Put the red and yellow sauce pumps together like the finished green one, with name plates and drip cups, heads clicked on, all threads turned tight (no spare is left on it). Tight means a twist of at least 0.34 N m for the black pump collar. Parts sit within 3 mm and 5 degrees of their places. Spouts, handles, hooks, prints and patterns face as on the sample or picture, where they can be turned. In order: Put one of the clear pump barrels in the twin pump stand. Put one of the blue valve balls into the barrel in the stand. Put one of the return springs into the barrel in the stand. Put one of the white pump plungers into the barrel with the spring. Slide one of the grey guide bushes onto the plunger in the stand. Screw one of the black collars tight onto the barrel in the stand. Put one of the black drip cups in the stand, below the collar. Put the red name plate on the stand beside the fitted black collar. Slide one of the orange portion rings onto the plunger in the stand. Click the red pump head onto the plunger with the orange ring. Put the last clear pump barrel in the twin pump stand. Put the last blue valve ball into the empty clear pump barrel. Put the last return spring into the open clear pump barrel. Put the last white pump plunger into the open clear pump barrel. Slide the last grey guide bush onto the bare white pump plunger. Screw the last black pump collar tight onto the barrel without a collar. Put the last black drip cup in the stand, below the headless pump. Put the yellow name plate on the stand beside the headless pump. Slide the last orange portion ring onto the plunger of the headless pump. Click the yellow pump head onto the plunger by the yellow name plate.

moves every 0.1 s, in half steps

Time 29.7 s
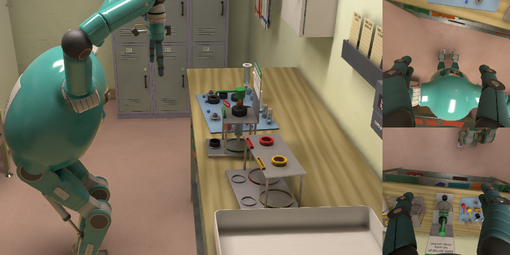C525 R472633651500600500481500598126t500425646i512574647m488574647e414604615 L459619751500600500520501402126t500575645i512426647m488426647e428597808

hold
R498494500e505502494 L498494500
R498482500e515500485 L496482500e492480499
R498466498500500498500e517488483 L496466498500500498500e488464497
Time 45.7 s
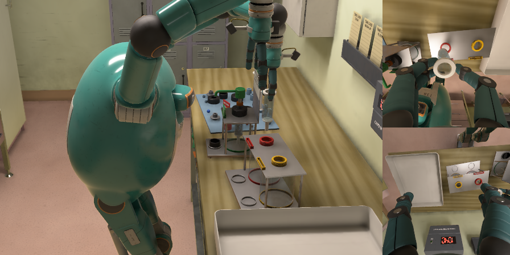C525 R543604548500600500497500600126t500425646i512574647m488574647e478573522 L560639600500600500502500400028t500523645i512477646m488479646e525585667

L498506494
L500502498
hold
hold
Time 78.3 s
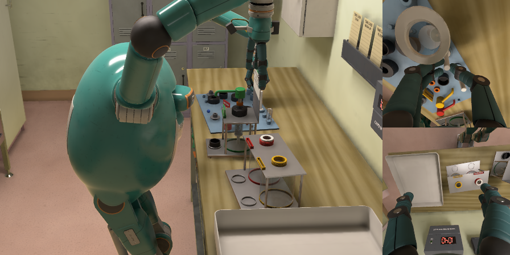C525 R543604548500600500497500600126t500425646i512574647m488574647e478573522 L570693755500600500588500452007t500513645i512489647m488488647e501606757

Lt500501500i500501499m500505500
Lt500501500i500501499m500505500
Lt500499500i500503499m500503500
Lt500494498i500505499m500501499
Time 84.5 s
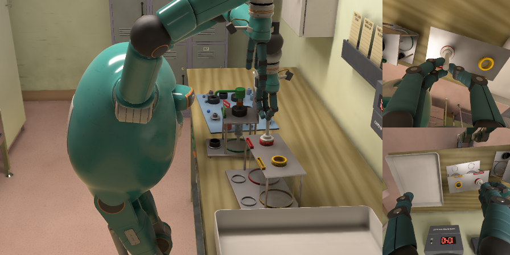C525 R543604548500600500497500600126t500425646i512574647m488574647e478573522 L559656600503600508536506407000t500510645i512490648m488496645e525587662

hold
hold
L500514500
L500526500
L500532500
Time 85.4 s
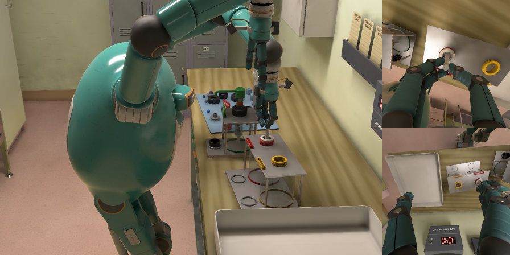C525 R543604548500600500497500600126t500425646i512574647m488574647e478573522 L559663601503600508536506407000t500510645i512490647m488496645e526590662

L498508500
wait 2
L500506500
Lt500497499i500507497
Lt500499500i500503499
Lt500501500i500499500m500499500
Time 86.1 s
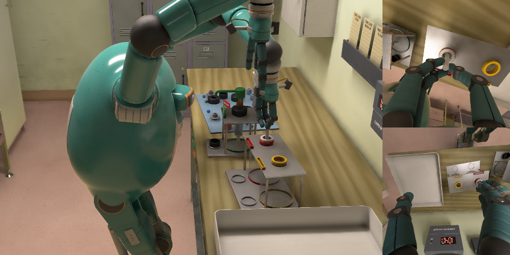C525 R543604548500600500497500600126t500425646i512574647m488574647e478573522 L559663601503600508536506407000t500510645i512489647m488496645e526590662

Lt500502500i500498500m500497500
Lt500504500i500497500m500496500
Lt500504500i500496500m500495500
Lt500507500i500493499m500491501
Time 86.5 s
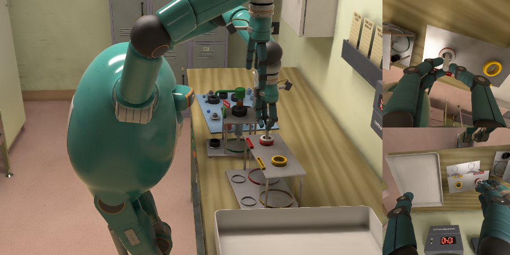C525 R543604548500600500497500600126t500425646i512574647m488574647e478573522 L559664601503600508536506407008t500514645i512486648m488492645e527590662

Lt500505500i500495499m500491501
L500498500i500498499
Lm500496501
Lm500498501
Lm500498501
hold
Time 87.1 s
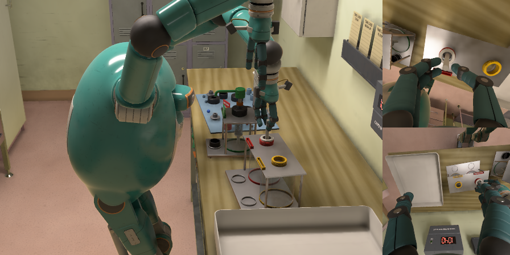C525 R543604548500600500497500600126t500425646i512574647m488574647e478573522 L559664601503600508536506407018t500518645i512482646m488483647e526590662

hold
L500480500
L500460500
L504454506
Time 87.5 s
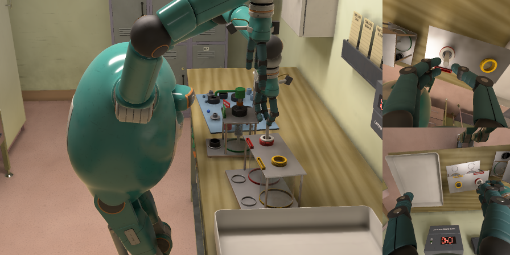C525 R543604548500600500497500600126t500425646i512574647m488574647e478573522 L559658601503600508536506407019t500518645i512482646m488483647e526588662

L513458517500502500500t500504500i500496500m500495500
L531462540498506500500
L547464562498510500500t500504500m500496500
L559468587500514500500e511486563
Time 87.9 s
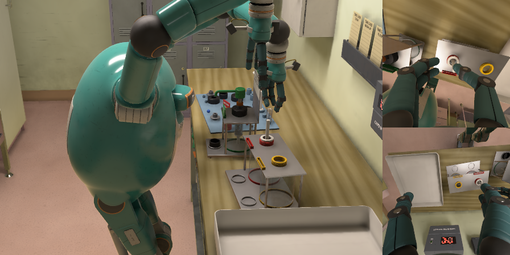C525 R543604548500600500497500600126t500425646i512574647m488574647e478573522 L567650611503600506531505405026t500522645i512479647m488479647e527586669

L561472603500514500500e510486575
L556478614498514500500e509490590
L546486621498516500500
L529500626500516500500
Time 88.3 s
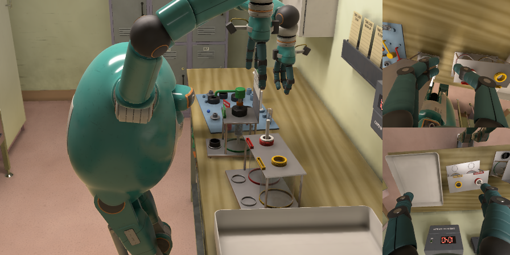C525 R543604548500600500497500600126t500425646i512574647m488574647e477573522 L578646636504600505520504402027t500523645i512479647m488478647e528583688

L513516629500516502500
L501522628500516500500
L490528627500514500500e473500609
L478532624500514500500
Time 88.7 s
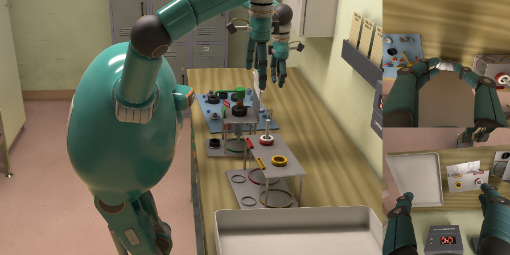C525 R543604548500600500497500600126t500425646i512574647m488574647e478573522 L577651664504600504508504400027t500523645i512479647m488478647e525584713

L472534621500516502500
L468540621500516502500
L466540621500514500500
L464538619500514500500e439522591
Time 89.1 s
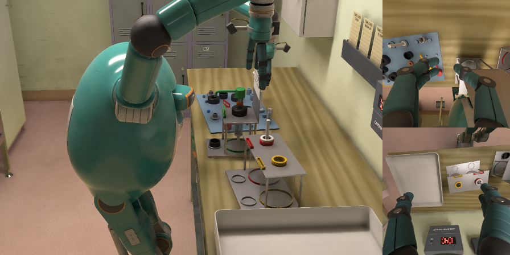C525 R543604548500600500497500600126t500425646i512574647m488574647e478573522 L570659687504600503498503400027t500523645i512479647m488478647e515588736

L462536618500514502500e433522584
L462536618500516502500e434530576
L462534620500516502500e428530570
L460536620500514502500e423534565
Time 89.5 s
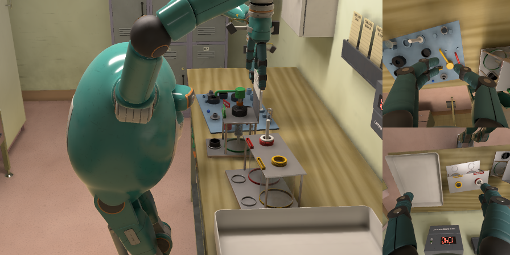C525 R543604548500600500497500600126t500425646i512574647m488574647e478573522 L561666713503600502486502401027t500523645i512479647m488478647e499594753

L458536618500514500500e420534557
L451540616500516502500e420534549
L449538613500516502500e419532541
L445542611500516502500e421534535
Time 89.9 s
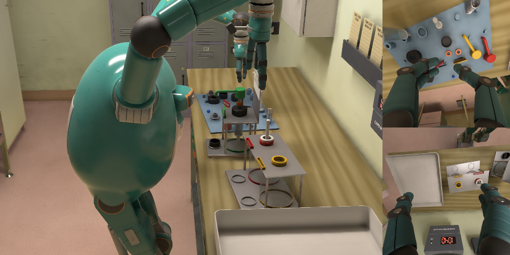C525 R543604548500600500497500600126t500425646i512574647m488574647e478573522 L549676741502600500474501404027t500523645i512479647m488478647e482601765

L443546607500514500500e420532527
L438548603500514500500e423528520
L436552600502516502500
L432554600502516502500
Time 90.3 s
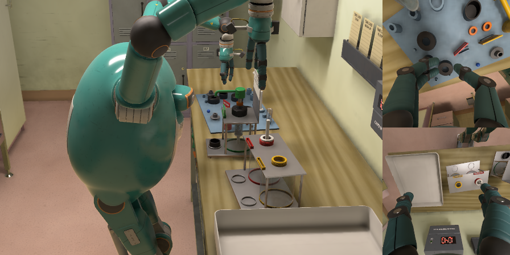C525 R543604548500600500497500600126t500425646i512574647m488574647e478573522 L535687763501600500463500407027t500523645i512479647m488478647e465608769

L432556594500516502500
L439552581500514500500
L447546569500512500500
L464536547500508500500
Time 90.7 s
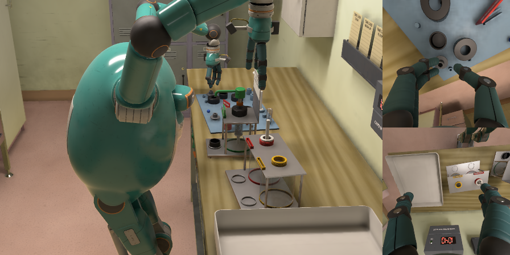C525 R543604548500600500497500600126t500425646i512574647m488574647e478573522 L522698780501600499454499411027t500523645i512479647m488478647e454611770

L478526528502504502500
L489514515502502502500
L495506506500502500500
L498502502
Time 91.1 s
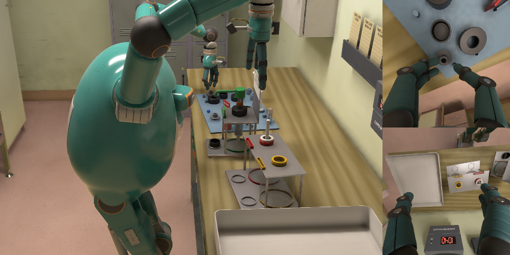C525 R543604548500600500497500600126t500425646i512574647m488574647e478573522 L520700783500600499452499412027t500523645i512479647m488478647e453611770

hold
hold
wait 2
L506516500
L508532501502500500500t500496500i500504500m500505500
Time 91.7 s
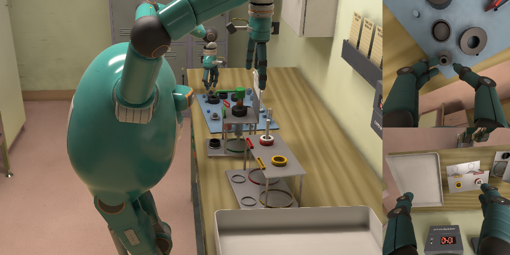C525 R543604548500600500497500600126t500425646i512574647m488574647e478573522 L521702783500600499452500412027t500523645i512479647m488478647e454611770

L506534501t500495500i500505500
L502526502m500505500
L500514500t500495500i500505500m500506500
L500504498500500500500t500495500i500505500m500506500
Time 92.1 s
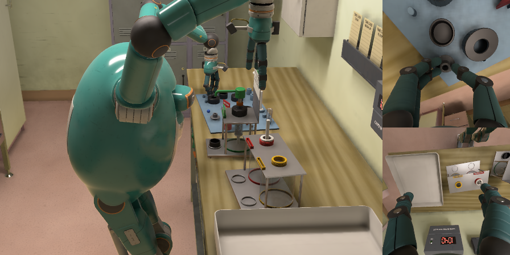C525 R543604548500600500497500600126t500425646i512574647m488574647e478573522 L521707783500600500452500412017t500518645i512483647m488484647e458611770

Li500505500m500506500
L500500500t500501500i500505500m500501499
Lt500498499i500501499m500502499
Lt500494498i500503499m500504498
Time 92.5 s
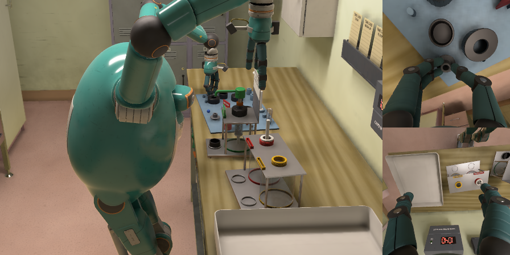C525 R543604548500600500497500600126t500425646i512574647m488574647e478573522 L521707783500600500452500412013t500517646i512487647m488487647e458611770

Lt500492498
Lt500495498i500502499
L500496500i500503499
L500480500
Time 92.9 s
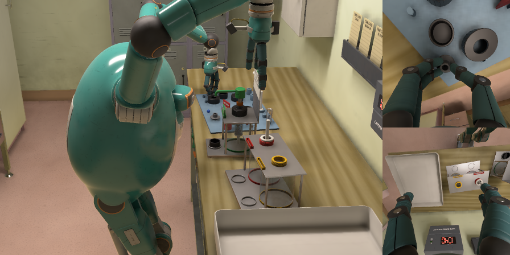C525 R543604548500600500497500600126t500425646i512574647m488574647e478573522 L521707783500600500452500412011t500515645i512486647m488487647e458611770

L500462500
L500450494m500504499
L499446484t500496499
L501442460500498500500i500504499
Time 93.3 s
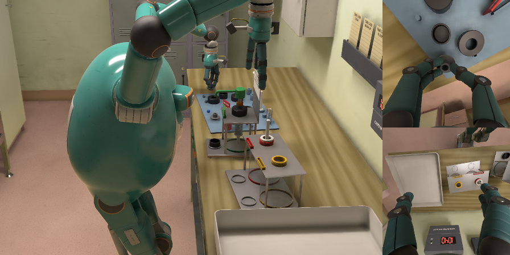C525 R543604548500600500497500600126t500425646i512574647m488574647e478573522 L521697782500600500452500412011t500515645i512486647m488487647e453611770

L501438436500496500500i500504498
L499434414500494502500t500495498
L500430402498494502500t500494498i500504498m500505498
L501432396498494500500
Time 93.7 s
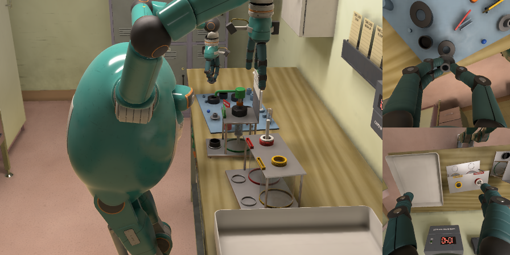C525 R543604548500600500497500600126t500425646i512574647m488574647e478573522 L522683764500600500456500410011t500515645i512487646m488487647e448610769

L503434393498494500500
L505438391498494502500
L505440387498494502500
L507444385500494500500
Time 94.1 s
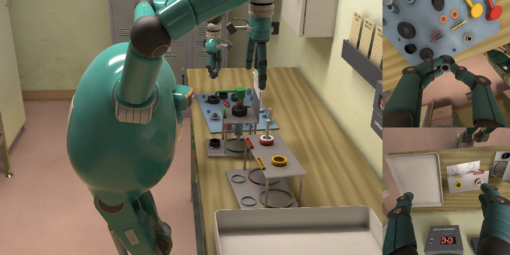C525 R543604548500600500497500600126t500425646i512574647m488574647e478573522 L522671744500600500459500409010t500515645i512487646m488487647e454608769

L509448385500494500500
L511452385498492502500
L512456383496492502500
L514460380498494500500e598454468
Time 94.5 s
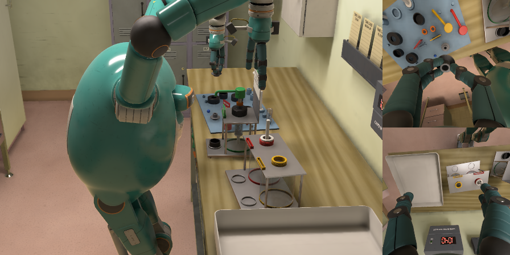C525 R543604548500600500497500600126t500425646i512574647m488574647e478573522 L525658715500600501464501407010t500515645i512487646m488487647e472602767

L514462380498494500500e601450456
L514462378498494500500e602448443
L514468380498494500500e601454431
L516468380498494500500e592450420
